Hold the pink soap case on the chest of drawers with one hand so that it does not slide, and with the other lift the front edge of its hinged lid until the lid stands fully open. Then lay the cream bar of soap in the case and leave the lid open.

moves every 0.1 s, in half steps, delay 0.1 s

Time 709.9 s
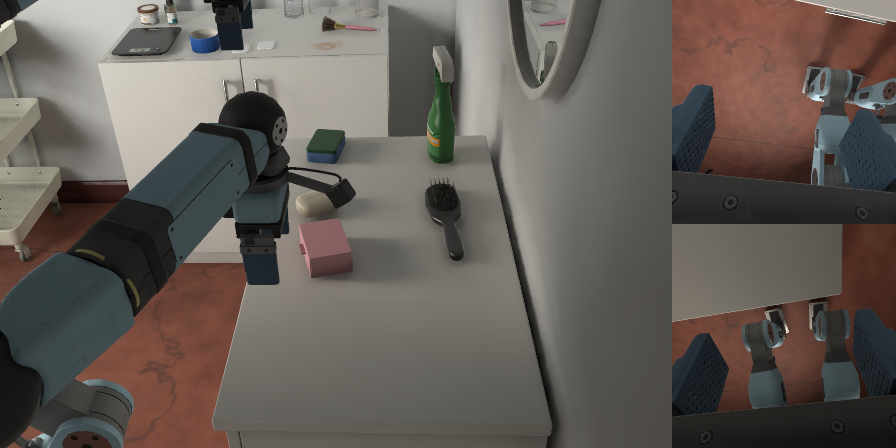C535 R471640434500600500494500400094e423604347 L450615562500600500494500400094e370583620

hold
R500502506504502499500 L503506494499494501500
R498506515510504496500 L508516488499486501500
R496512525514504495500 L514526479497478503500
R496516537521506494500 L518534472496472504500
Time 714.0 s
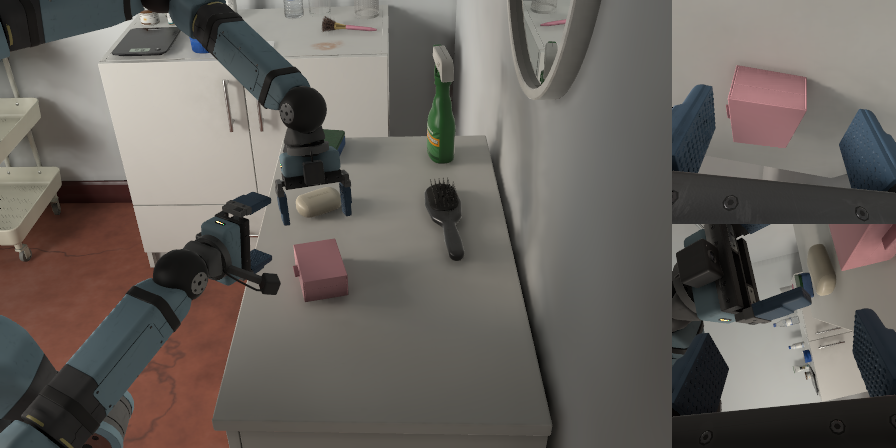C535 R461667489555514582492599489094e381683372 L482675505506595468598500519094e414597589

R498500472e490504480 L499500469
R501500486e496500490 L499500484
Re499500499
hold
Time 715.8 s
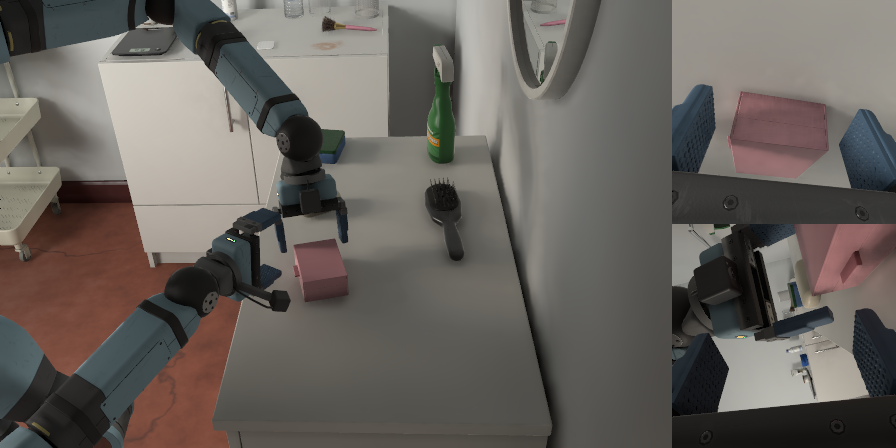C535 R465674489556514582492599489094e380684372 L480686502506595468598500519094e416602585

R519508509 L500518506
R515504508 L500514503
R514500506 L500510500
hold
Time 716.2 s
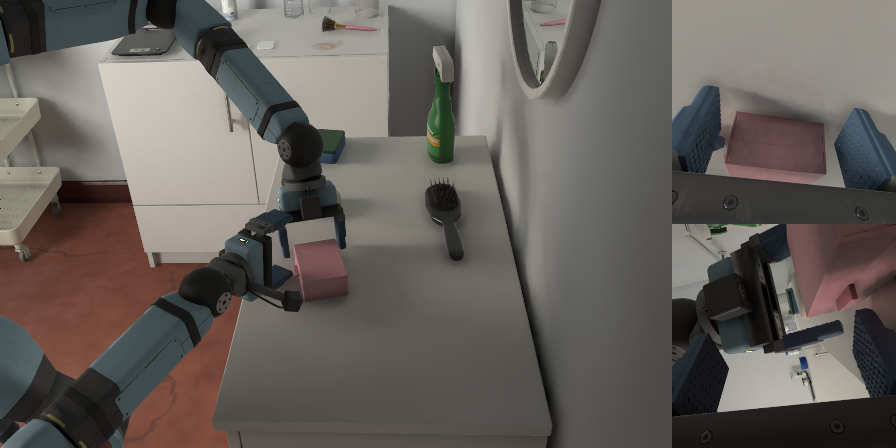C535 R469676491556514582492599489094e384681374 L480690503506595468598500519086e416604585

R501500501 L500502500500500500497
hold
L500500500500500500483
hold
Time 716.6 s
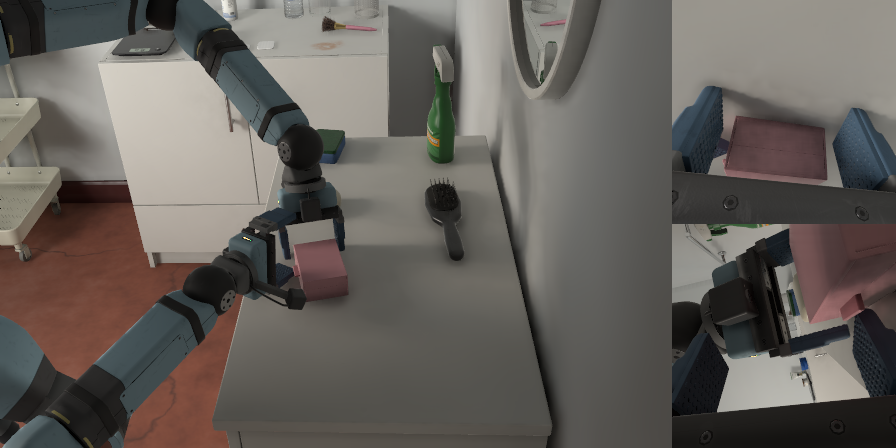C535 R470676492556514582492599489094e385681374 L480690503506595468598500519083e416604585

hold
hold
L500500500500500500495
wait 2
R500488500
R503474500500498500500
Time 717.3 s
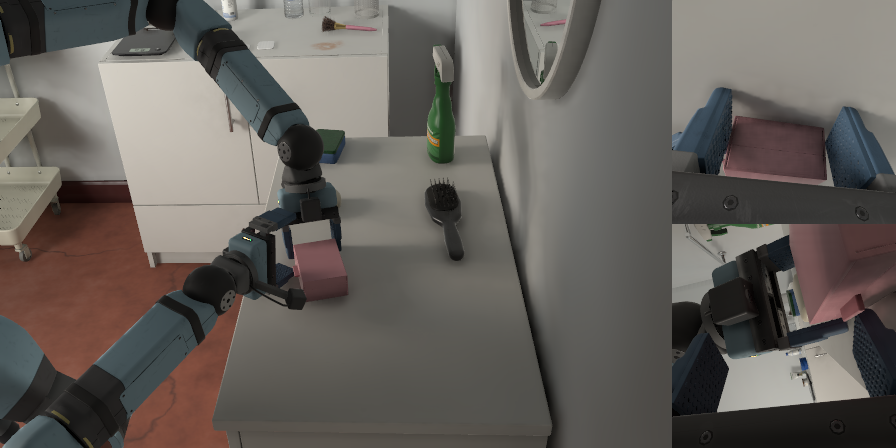C535 R470676492556514582492599489094e385681374 L480690503506594468598500519071e416604585

R508466500
R517464498
R527462494e530472494
R536464489e537464487
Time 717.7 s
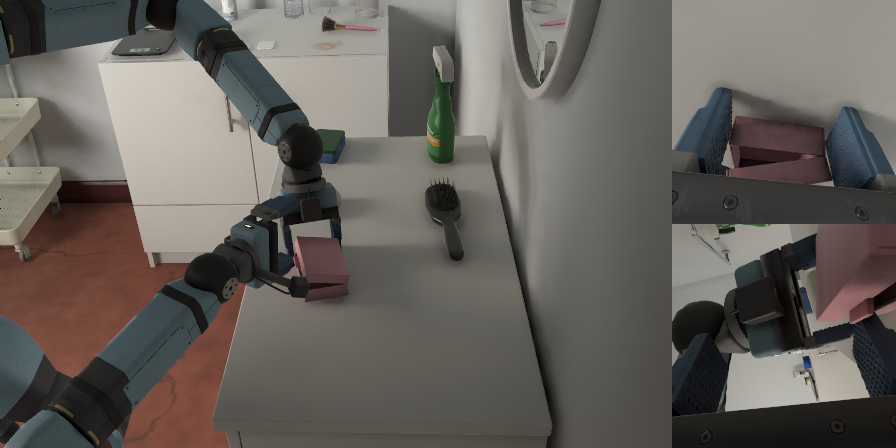C535 R472669492555514582492599489094e388678374 L480690503506595468598500519071e416604585

R543468485e542462486
R549474485e543458485
R551480488e546452488
R553486490e546450491
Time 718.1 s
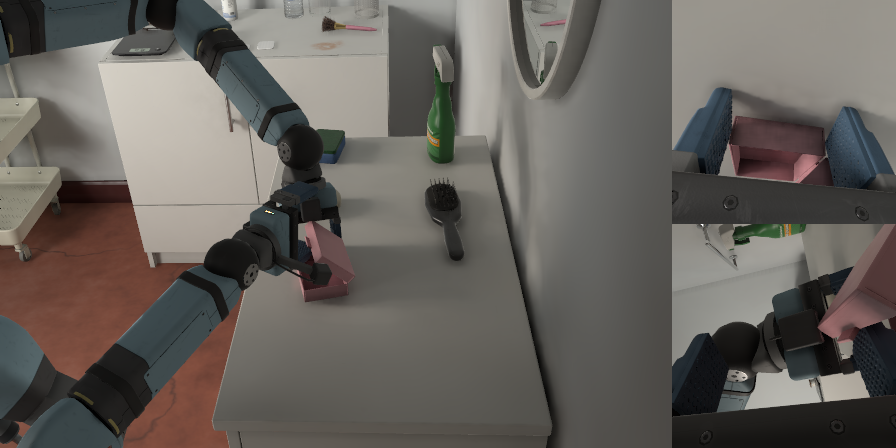C535 R481662489555514582492599489094e397670371 L480690503506595468598500519071e416604585

R551494494e546448493
R550502498e544444498
R543508499e538448500
R533512500e533452500
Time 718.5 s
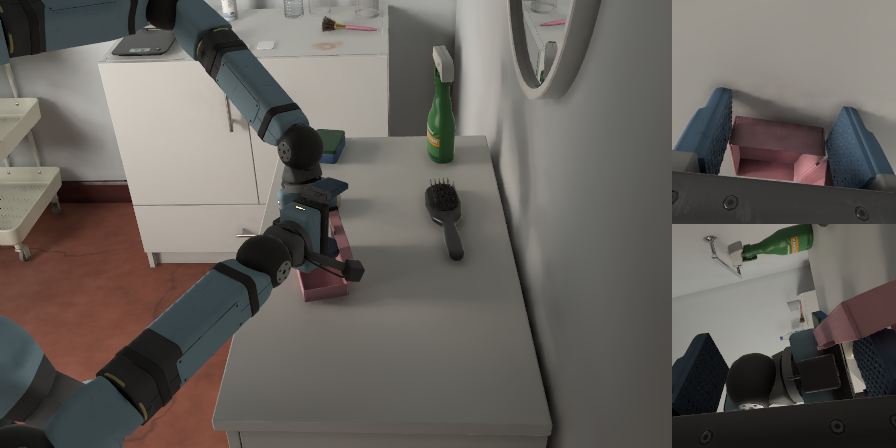C535 R493661488555514582492599489094e407658370 L480690503506595468598500519071e416604585

R524512502e527460503
R518510502e520468504
R510506502e511482503
Re503494500
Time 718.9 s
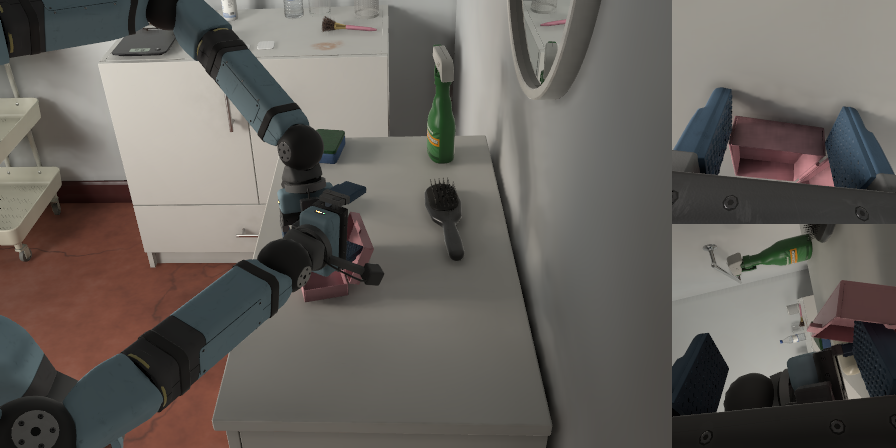C535 R499663488555514582492599489094e414649370 L480690503506595468598500519071e416604585

R501500499
hold
hold
R481500491e475538490 L500500500500502500510
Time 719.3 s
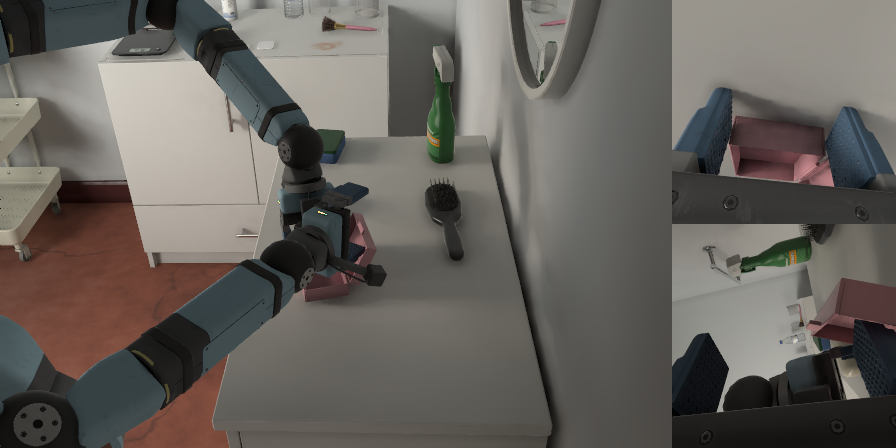C535 R499663488555514582492599489094e414647370 L480690503506595468598500520071e416604585

R458498478e451570480 L500500500500500500509
R443492465e441578468
R435484456e438572459
R430482450e438560453
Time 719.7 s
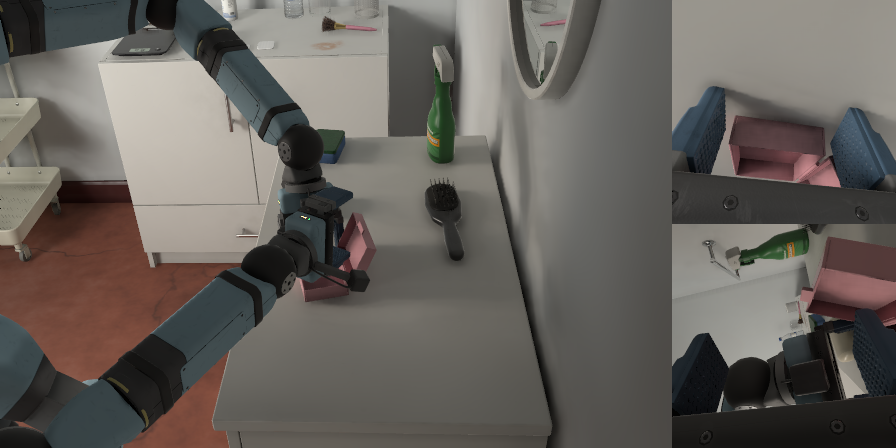C535 R491662484555514582492599488094e406659366 L480690503506594468598500520080e416604585

R429478446e440548449 L500498503500502500500
R429476446e443538447 L496482517501506499500
R427476447e447530448 L493466531503510497500
R435478453e453522451 L493458536506520497500
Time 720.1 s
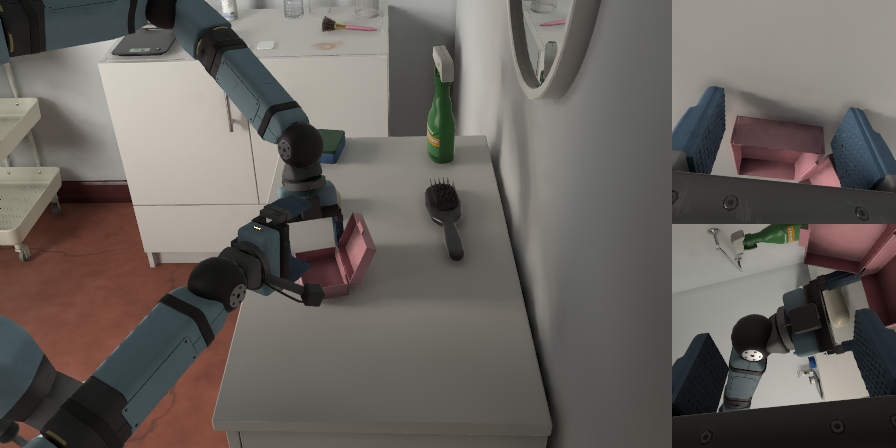C535 R476658472555514582492599488094e392671355 L480689504506595468598500518080e415603586

R445482461e461516460 L494458535509530498500
R460488471e472510469 L499470531509534498500
R474492480e481504479 L503482533509536498500
R486496491e491502490 L503490533507536496500
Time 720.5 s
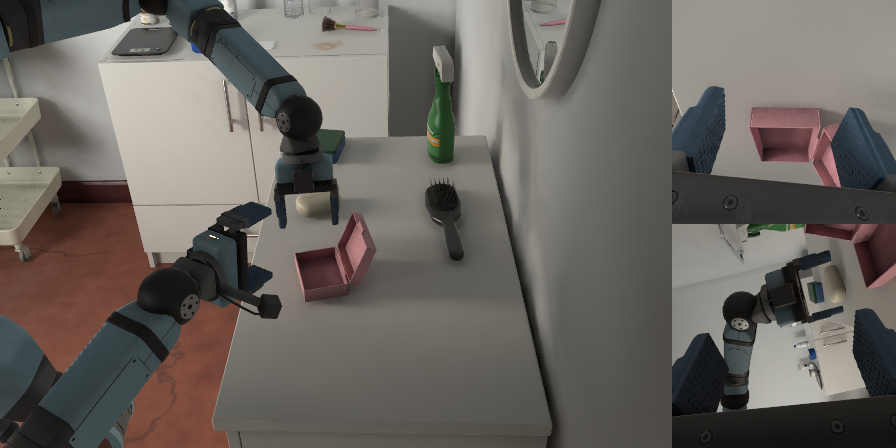C535 R464654462555514582492599489094e383675346 L479680512502596473600497497080e412598591

Re499500496 L501492531509534495500
L503492533510534496500
R500500500 L503494533510534496500
L503498533509534495500
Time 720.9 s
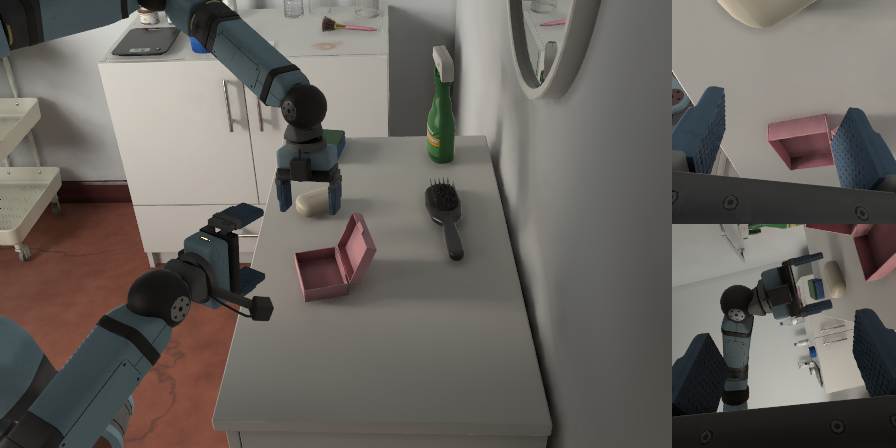C535 R462653461555514582492599489094e382675344 L479679518499598478596495473080e411597592

L503498533509536495500
L504498531509536498500
L504500531509534498503e500490503
L504502531509534495500
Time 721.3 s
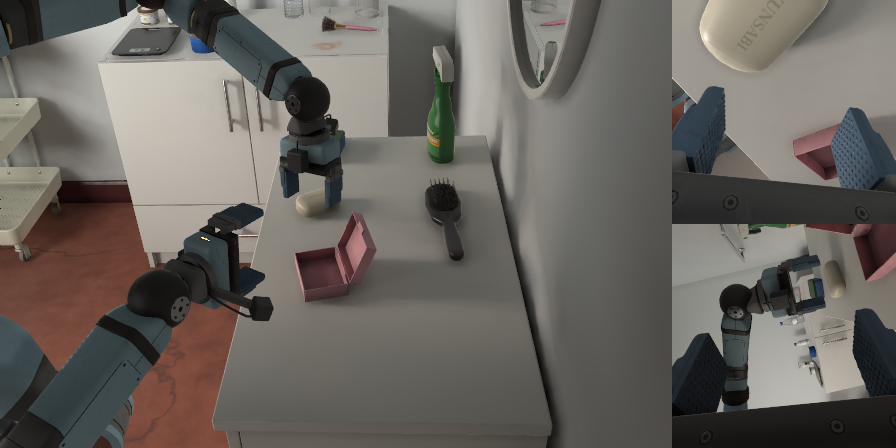C535 R462653461555514582492599489094e382675344 L480678527497599486583495445080e410597594

L503502533509534495504
L503502533510534496500
L504502531510534496500
L503502527507532496500
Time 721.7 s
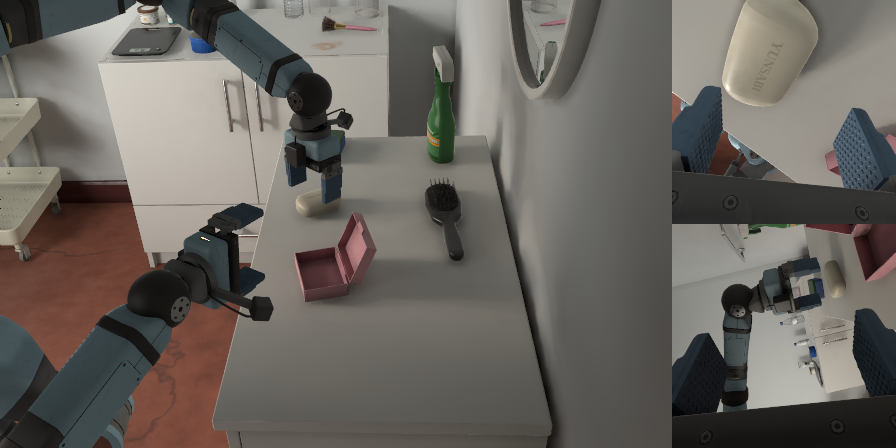C535 R462653461555514582492599489094e382675344 L480678534498600494565497424084e408595595

L503502524507528496500
L503502519506520497500
L502502511504514499500
L500502506
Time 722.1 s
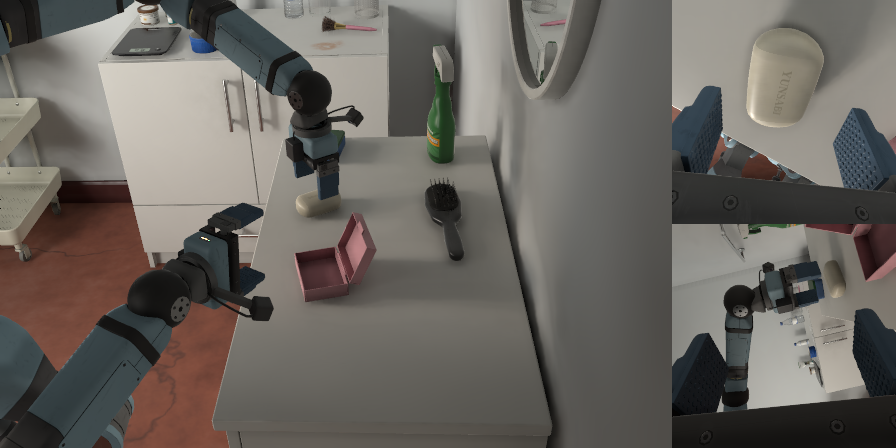C535 R462653461555514582492599489094e382675344 L481679539500600499548499412084e407595596

hold
L500500500500500500500
hold
L500502500
L500518500e506500497
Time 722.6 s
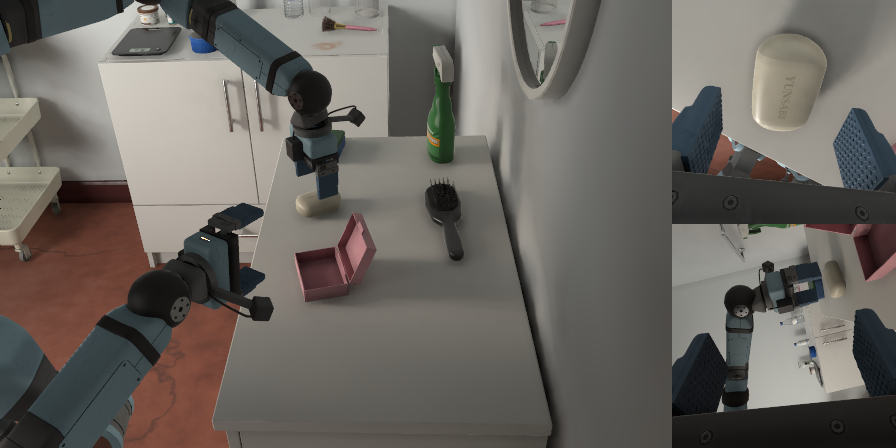C535 R462653461555514582492599489094e382675344 L481679540500600500545500411084e407595596

L503534500500498500496
L504538499
L503536500500498500489
L500528500
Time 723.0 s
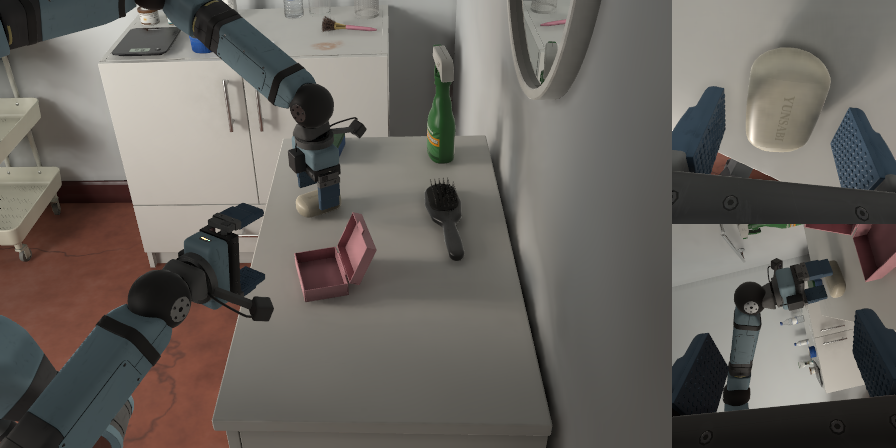C535 R462653461555514582492599489094e382675344 L482686540500600500546500411073e409597594

L500518500
hold
L500502500
L500500500500500500480
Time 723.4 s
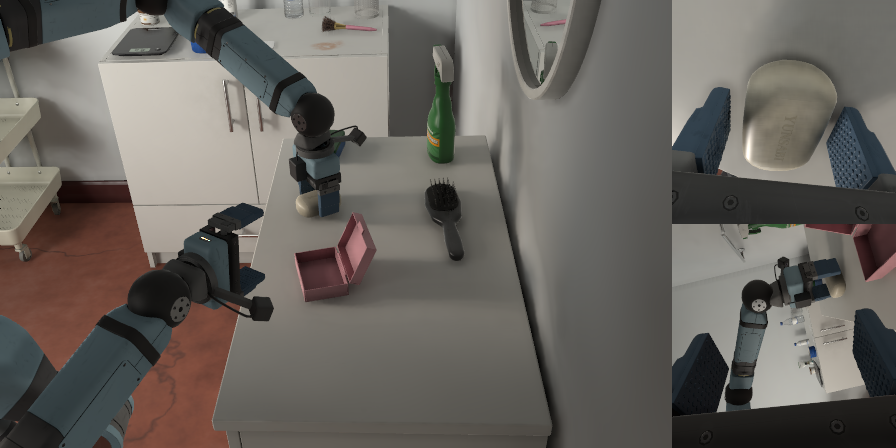C535 R462653461555514582492599489094e382675344 L482689540500600500546500411073e409599594

hold
hold
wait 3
L500474500
L500448497500498500500
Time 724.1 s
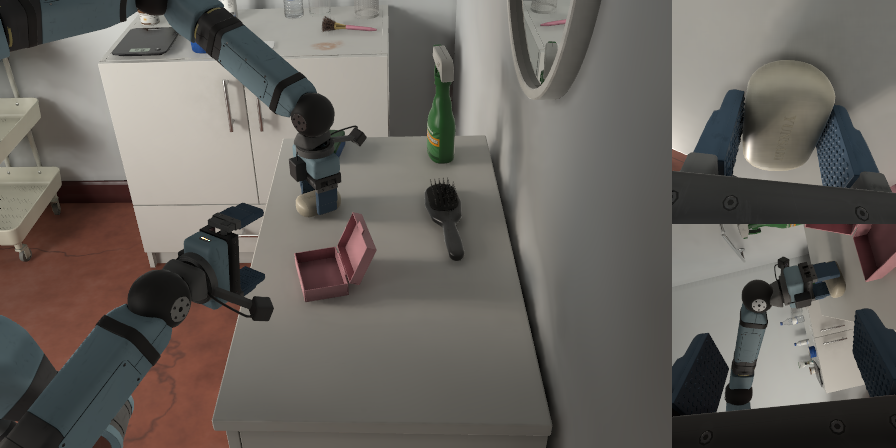C535 R462653461555514582492599489094e382675344 L482689540500600500546500411055e409599594

L496444484500486500500e497472506
L494454473500474500500e503476497
Re500500500 L494472464500468500500e507484490
L495486462500464500500e513488485
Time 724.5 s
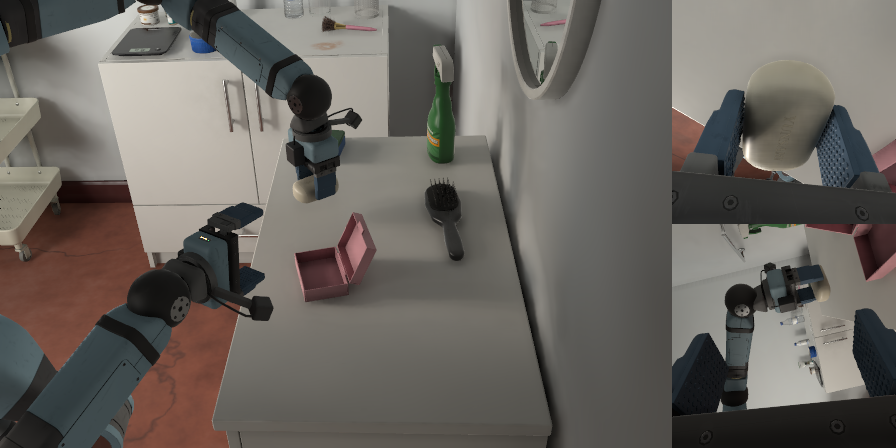C535 R462653461555514582492599489094e382675344 L481678537500600500555500417055e409594594

L492496461500464500500
L495496462500464500500
L492500461500464500500
L492500461500464500500
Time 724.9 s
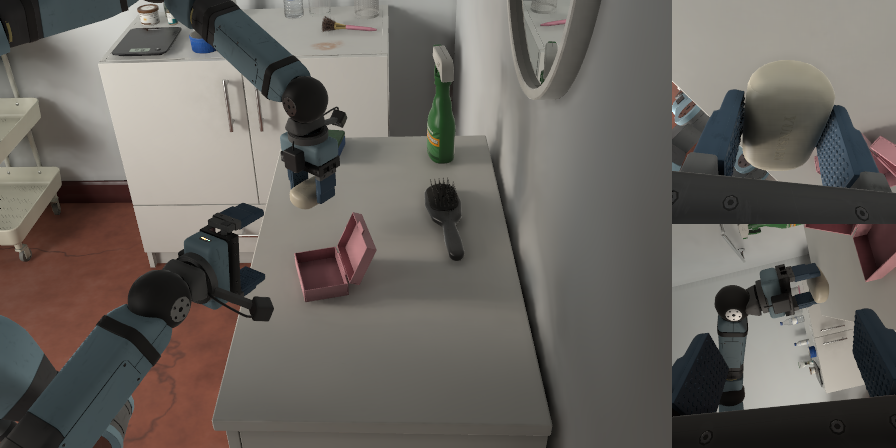C535 R462653461555514582492599489094e382675344 L480677528500600500576500435055e412593591

L493500460500464500500
L495500459500464500500
L496500457499464499500e520494474
Re500500500 L496500455499464499500e520496474
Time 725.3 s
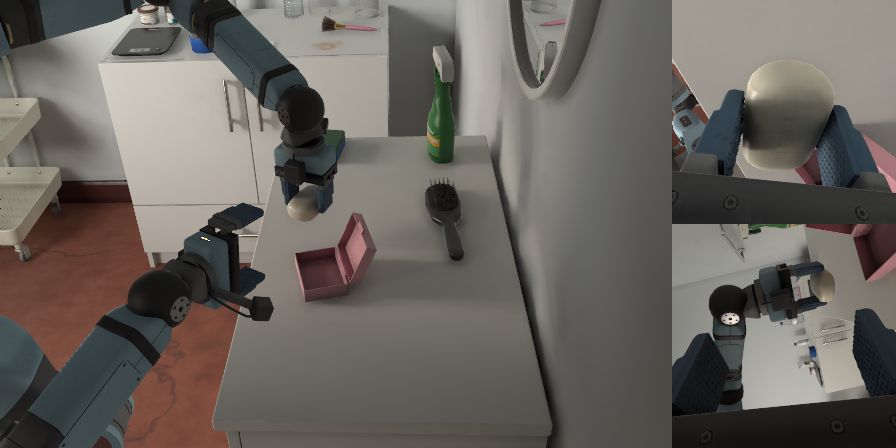C535 R462653461555514582492599489094e382675344 L478677519500600501591500459055e415594587

L499500449499464501500e523500468
Re497494500 L501502445499464501500e526502463
L506504435500464500500
L510504428500466500500
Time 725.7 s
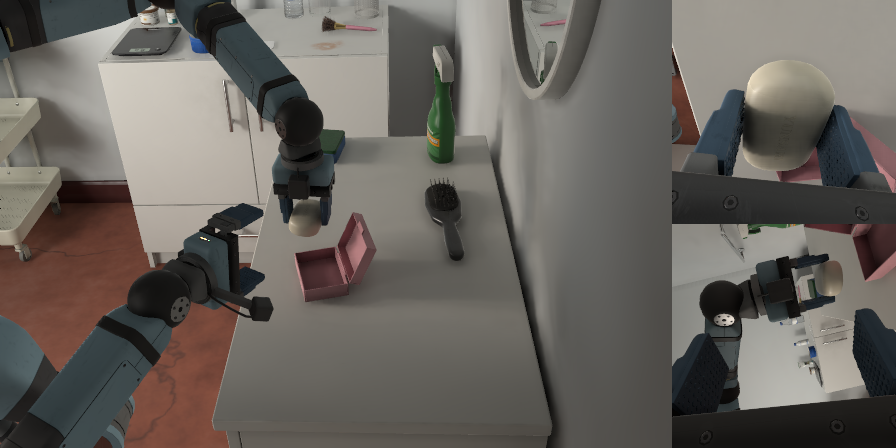C535 R462653461555514582492599489094e382676344 L478677508500600500599500486055e420593580

L513508426500468500500
R500500500 L517508427500472500500e534508439
L514504441500478500500e525502447
L507502461500486497500
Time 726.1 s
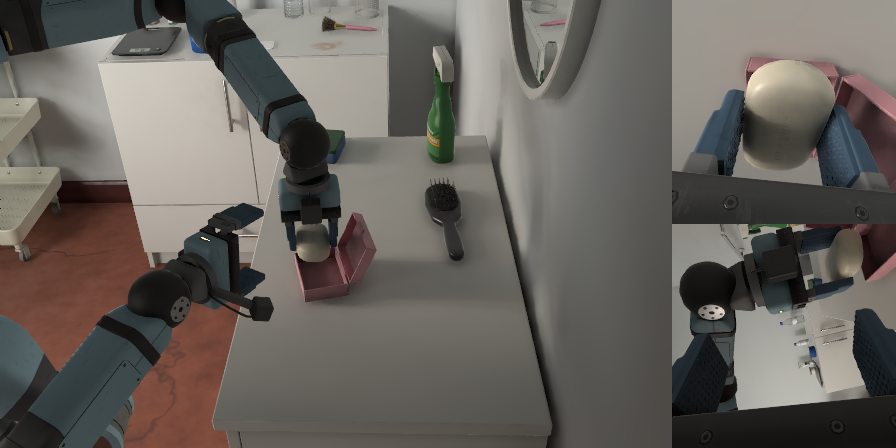C535 R462653461555514582492599489094e382675344 L481679492499600500599501511055e427596567

L504500480499494499500
L502500496500498500500
hold
hold
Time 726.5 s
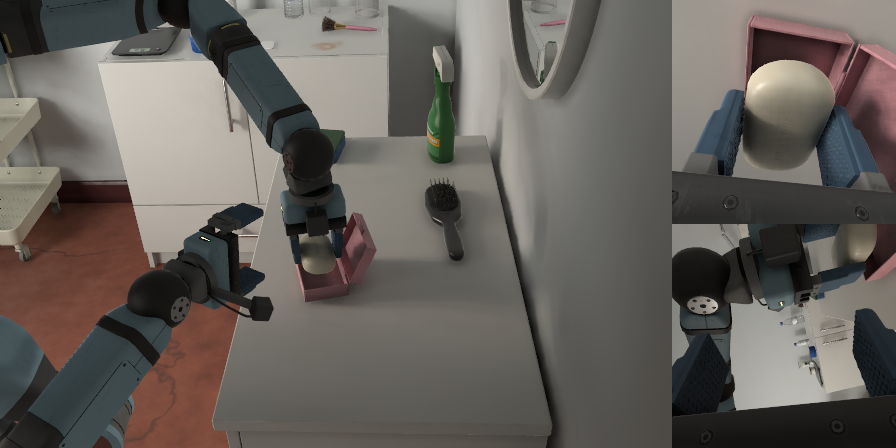C535 R462653461555514582492599489094e382675344 L482679486500600500598500518055e429596563

L501510501500500497500
L504520504
L501522504500500497500
L501518501
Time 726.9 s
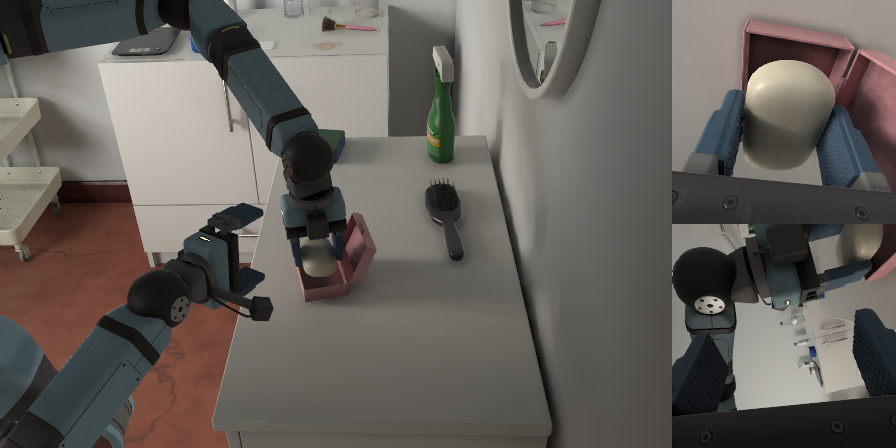C535 R462653461555514582492599489094e382675344 L483682487501600500598499518055e429597563

L500514500
L500512500
L500508500
hold
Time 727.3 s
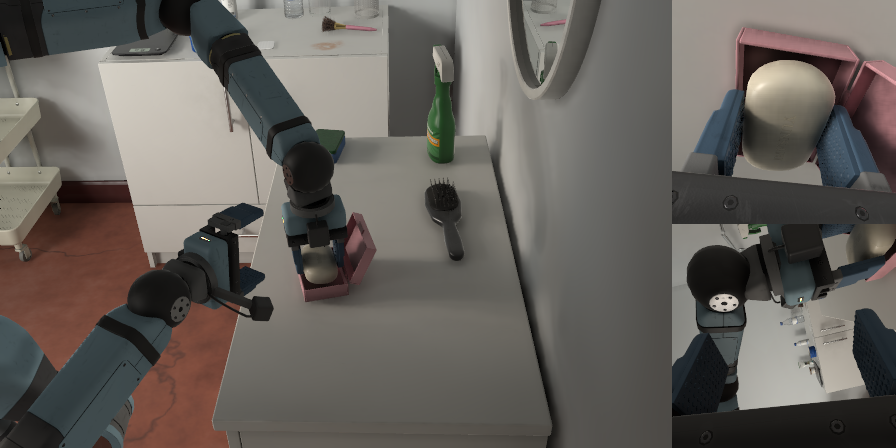C535 R462653461555514582492599489094e382675344 L483685487502600500598498518055e429599562

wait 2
L500500500500498500506
hold
L500500500500500500500
hold
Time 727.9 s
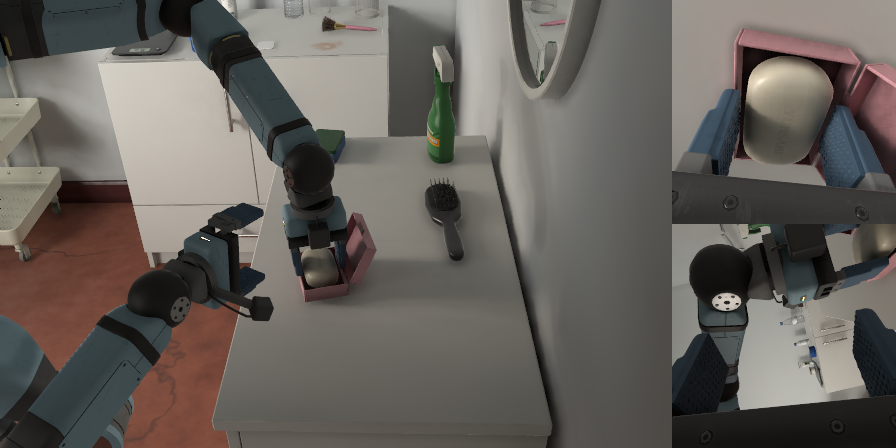C535 R462653461555514582492599489094e382675344 L483686487502600500598498519061e429599562

L499488501
L496464501
Re499500499 L484444504500500500508e492462518
L466432510e484450533
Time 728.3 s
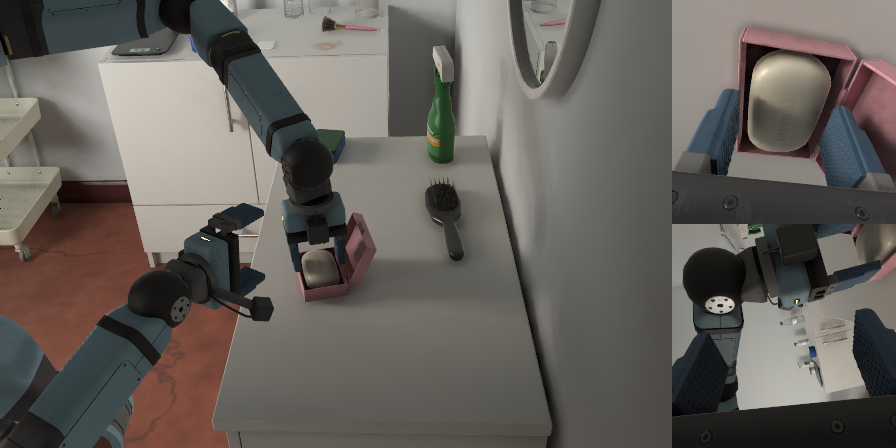C535 R462653461555514582492599489094e382675344 L482682487502600500598498519061e429598563

L445432517500500500512
L431438525
L429446527501500501509
L435454521
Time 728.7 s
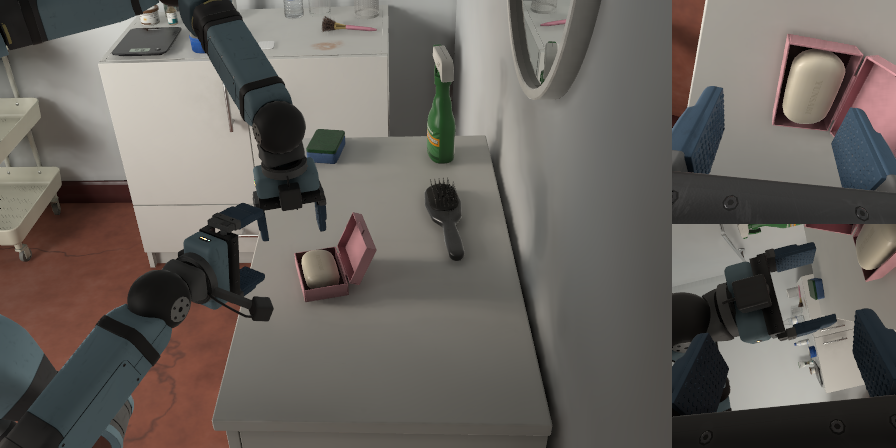C535 R462653461555514582492599489094e382675344 L471667491503600500598497519081e424588573

L447462516499500501504e474472534
L461474514e479478527
L478484509501500501500e488490516
L493494504
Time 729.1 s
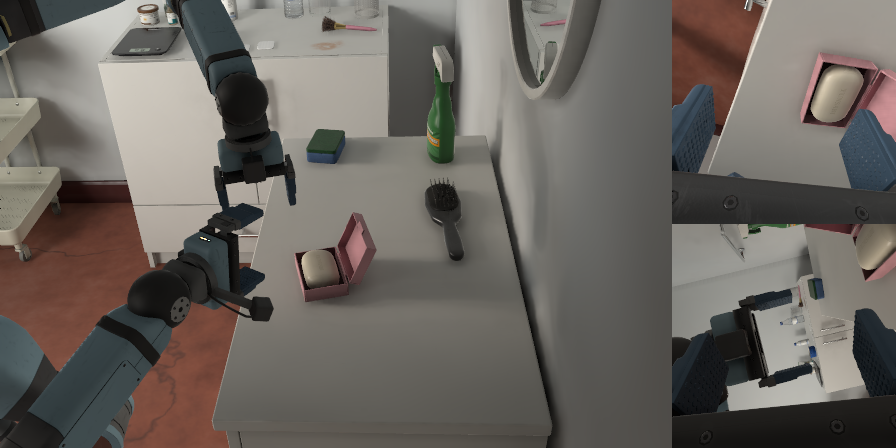C535 R462653461555514582492599489094e382675344 L459659495503600500598497519094e418582581

hold
hold
hold
hold
